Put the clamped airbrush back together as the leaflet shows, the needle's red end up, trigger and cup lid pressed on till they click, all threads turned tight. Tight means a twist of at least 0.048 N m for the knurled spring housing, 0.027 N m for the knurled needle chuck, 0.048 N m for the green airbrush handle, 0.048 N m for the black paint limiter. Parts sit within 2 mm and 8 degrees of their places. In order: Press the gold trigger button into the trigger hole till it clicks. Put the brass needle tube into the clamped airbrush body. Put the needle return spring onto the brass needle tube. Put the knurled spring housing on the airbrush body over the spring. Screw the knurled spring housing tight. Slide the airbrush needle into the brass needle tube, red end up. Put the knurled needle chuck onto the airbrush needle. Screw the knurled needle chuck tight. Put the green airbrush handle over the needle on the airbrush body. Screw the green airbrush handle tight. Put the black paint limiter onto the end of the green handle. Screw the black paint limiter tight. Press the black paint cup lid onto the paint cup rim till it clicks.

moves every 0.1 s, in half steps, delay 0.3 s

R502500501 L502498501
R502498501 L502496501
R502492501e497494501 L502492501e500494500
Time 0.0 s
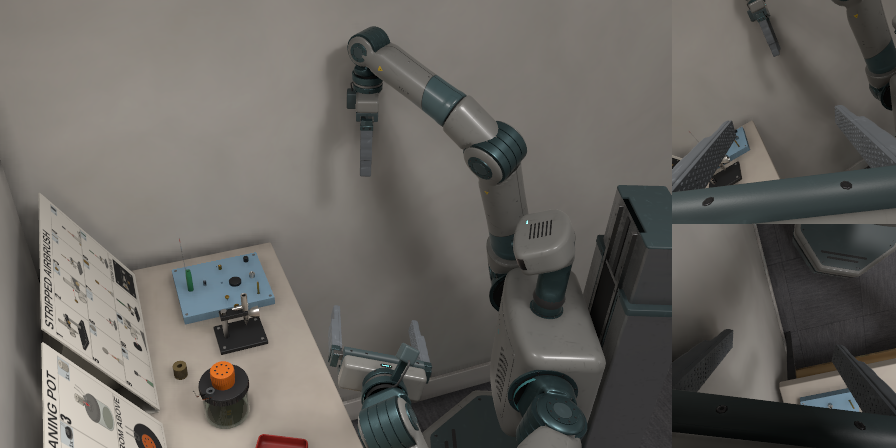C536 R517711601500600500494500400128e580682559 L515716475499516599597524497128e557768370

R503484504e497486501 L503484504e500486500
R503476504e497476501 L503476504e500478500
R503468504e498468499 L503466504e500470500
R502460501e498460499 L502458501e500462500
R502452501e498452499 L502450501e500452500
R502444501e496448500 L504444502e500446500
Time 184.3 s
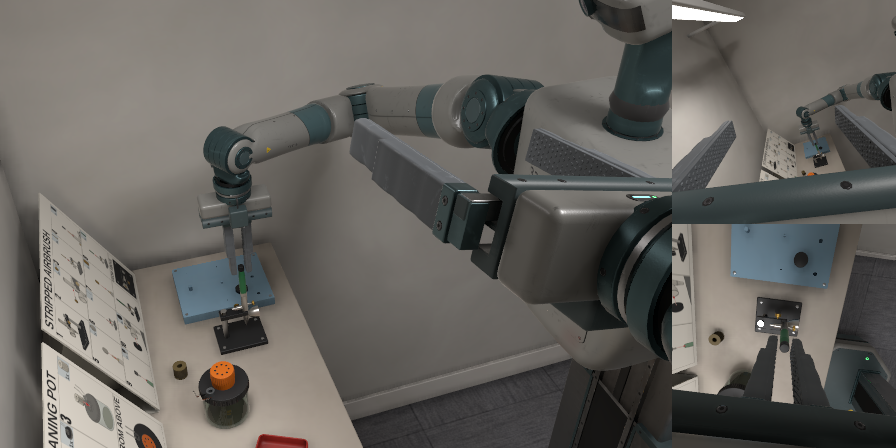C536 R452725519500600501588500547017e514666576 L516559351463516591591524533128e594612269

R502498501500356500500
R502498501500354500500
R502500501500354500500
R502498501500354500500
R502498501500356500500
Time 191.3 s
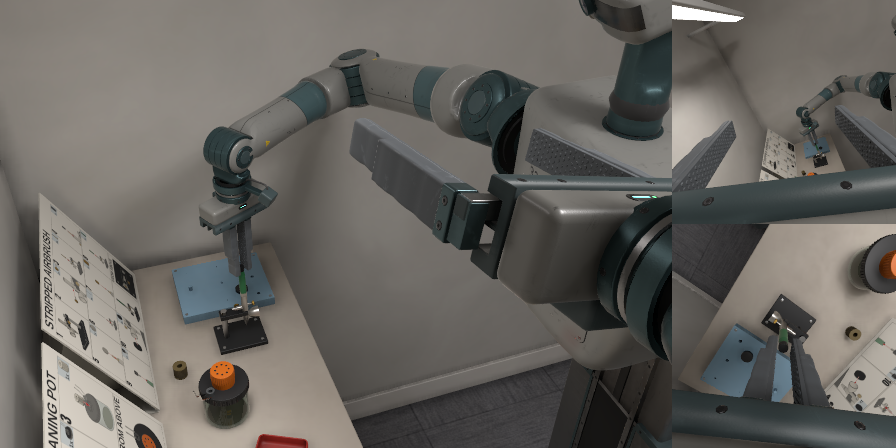C536 R452725519499600500445500417017e511651580 L516559351463516591591524533128e594612269

hold
hold
R503500499500496500500
hold
hold
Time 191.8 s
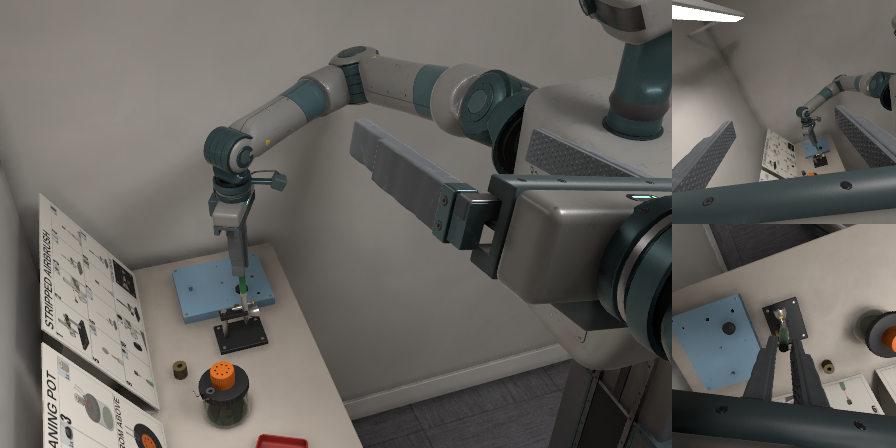C536 R452725519500600500486500401017e511650580 L516559351463516591591524533128e594612269

R502498501
R502498501500512500482
R502498501500532500500
R503498499500562500500
R503498499500592500500
R503498499500616500500
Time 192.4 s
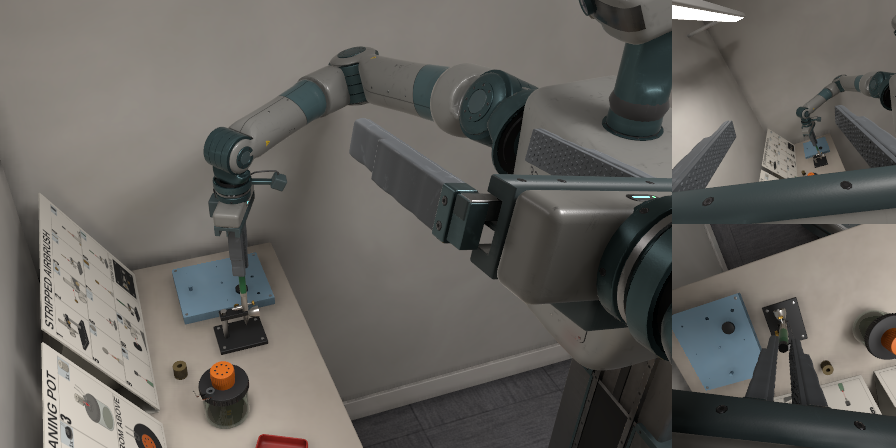C536 R452725519500600500484500401010e511650580 L516559352463516591591524533128e594612269

R503498499499628502500
R503498499497632501500e504516497
R503498499497634501500
R503498499497636501500
R501498498500636500500
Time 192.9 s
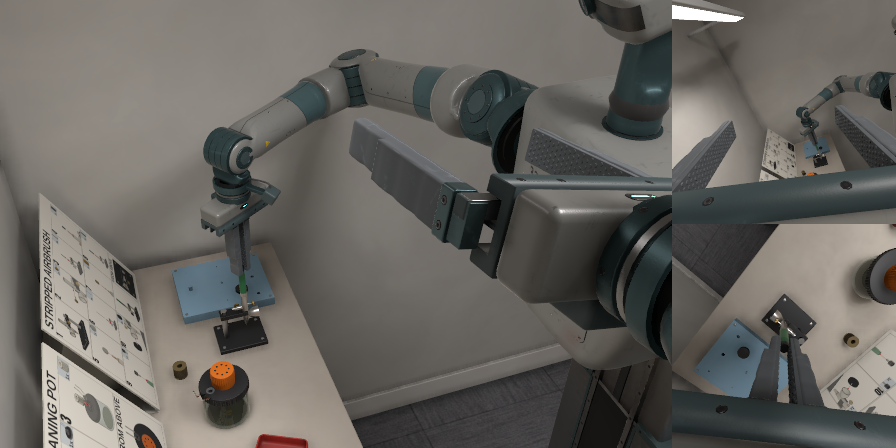C536 R452725519500600501424500435010e511652580 L516559352463516591591524533128e594612269

R501498498500636500500
R501498498499636502500
R501498498497636501500
R501498498497634501500
R500498500497634501500
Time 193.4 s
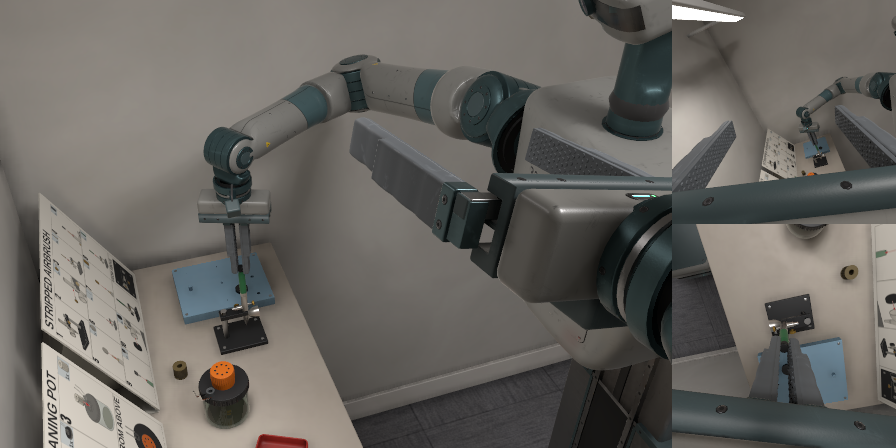C536 R452725519500600501403500523010e512655579 L516559352463516591591524533128e594612269

R500498500499636502500
R500498500499636502500
R500498500499636502500
R500498500499636502500e504530491
R500498500499636502500
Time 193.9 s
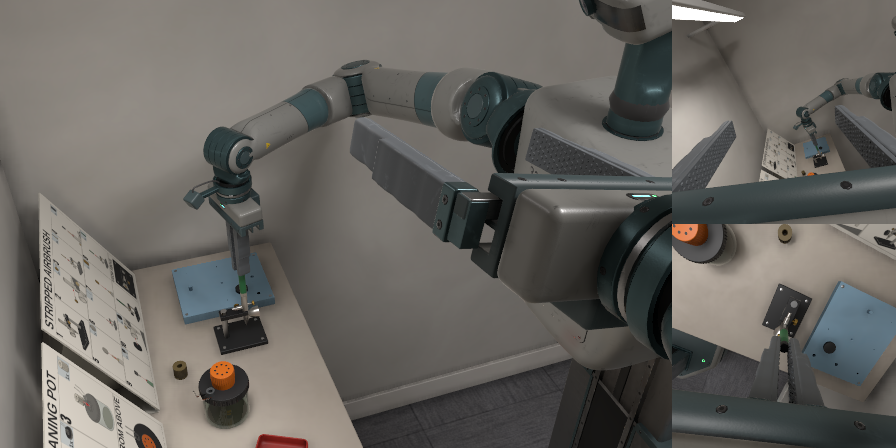C536 R452725519500600500461500592010e513658579 L516559352463516591591524533128e594612269

R500498500499636502500
R500498500499636502500
R500498500500624500500
R500498500500604500500
R500498500500574500500
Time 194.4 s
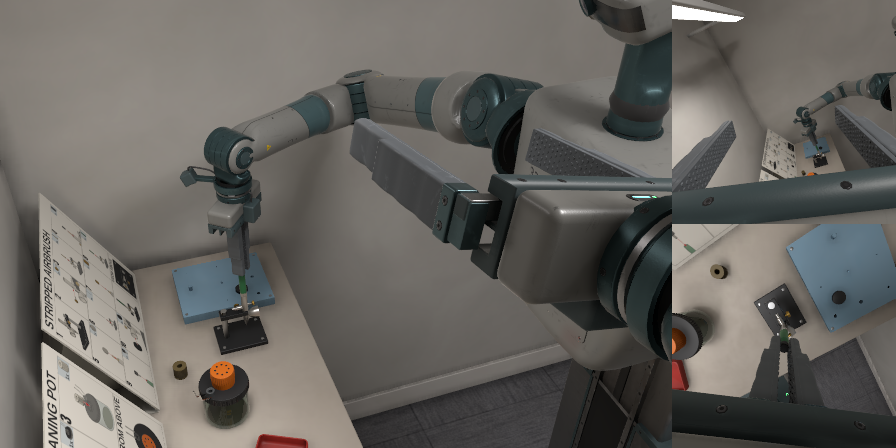C536 R452725519500600500552500585010e514663578 L516559351463516591591524533128e594612269

R500498500499542502500
hold
hold
hold
hold
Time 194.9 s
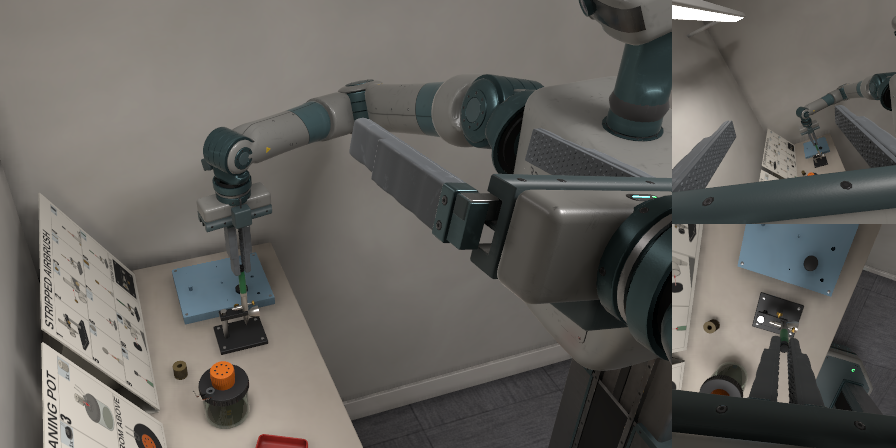C536 R452725519500600500591500542010e515666576 L516559351463516591591524533128e594612269

R502498501500510500500
R502498501500520500500
R502498501500528500500
R502498501499530502500
R502498501499532502500
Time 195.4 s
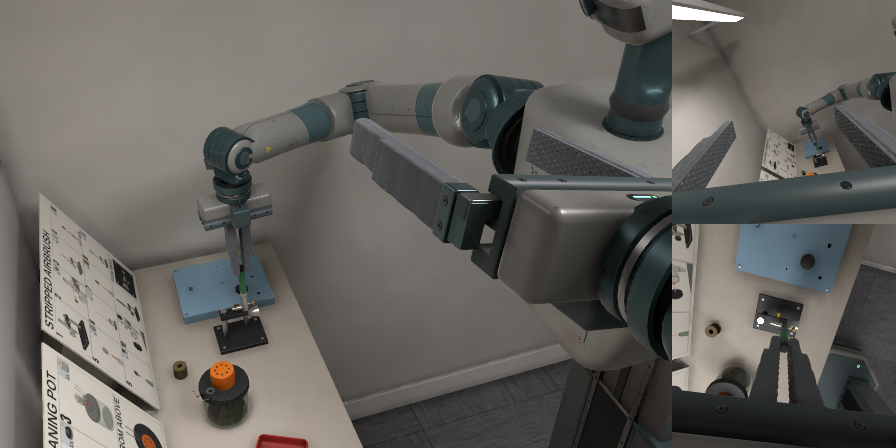C536 R452725519500600500593500537010e515666576 L516559351463516591591524533128e594612269

R502498501499532502500
R502498501500532500500
R500498500502532501500
R500498500502530501500
R502498501500530500500
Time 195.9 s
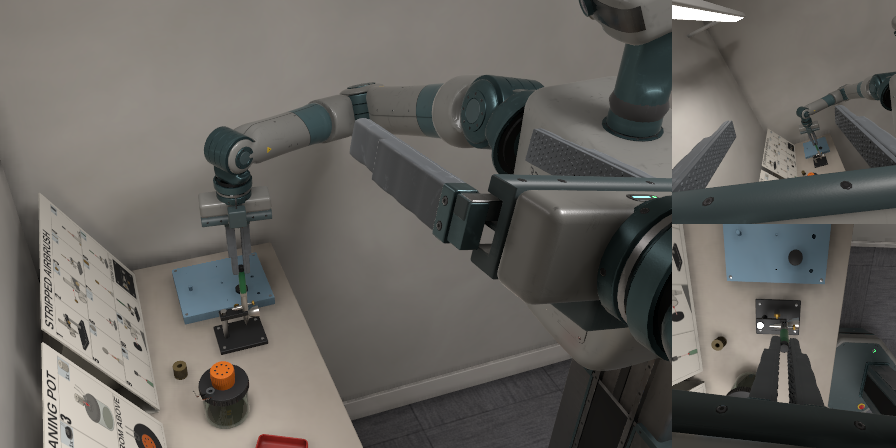C536 R452725519500600500599500516010e515667576 L516559351463516591591524533128e594612269

R502498501500532500500
R501498503499532502500
R502498501500532500500
R502498501500532500500
R502498501500532500500
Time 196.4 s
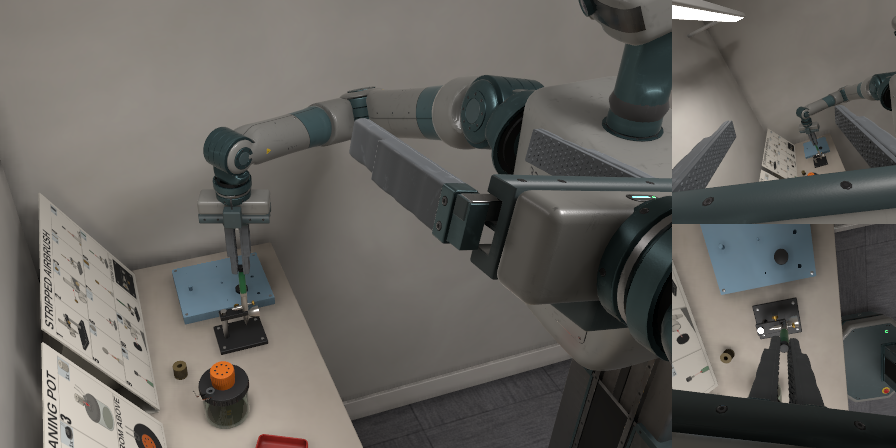C536 R452725519500600500600500494010e515669575 L516559351463516591591524533128e594612269

R502498501500530500500
R502498501500530500500
R502498501500530500500
R502498501499532502500
R502498501501530503500
